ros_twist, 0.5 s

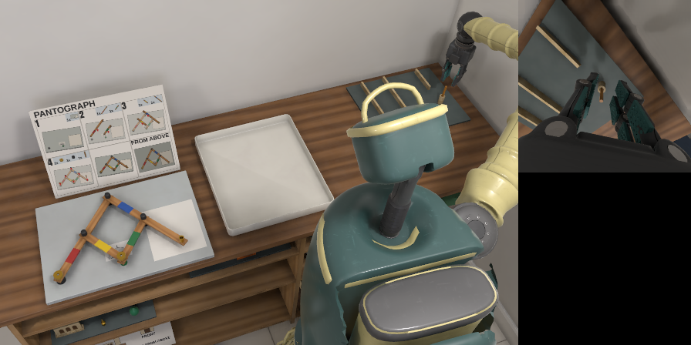R 827 -666 122, 0 0 -100, -82 -57 0, 32. Base. Camera -501 444 1497, 60 -17 -78, -26 -97 1

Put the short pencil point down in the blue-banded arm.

twist: {linear: {x: -0.012, y: 0.010, z: -0.052}, angular: {x: 0.00, y: 0.00, z: 0.00}}
gripper: {position: 0.032}
cmd_vel: {linear: {x: 0.000, y: 0.000}, angular: {z: 0.000}}
